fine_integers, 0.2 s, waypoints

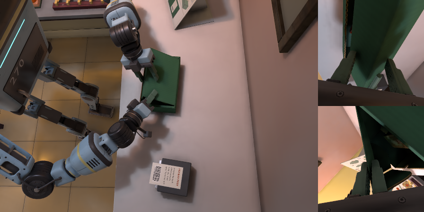R 551 35 131, 24 91 -34, -56 -15 -81, 6. L 517 92 138, 39 -27 -88, 92 17 35, 53. Base. Camera 736 -255 1005, -16 27 -95, 96 27 -9
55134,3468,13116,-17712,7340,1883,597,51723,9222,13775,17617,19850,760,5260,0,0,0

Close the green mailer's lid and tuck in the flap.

54582,3360,12371,-17539,6623,1256,0,51766,9292,12842,17495,19284,1480,5229,-3,0,0
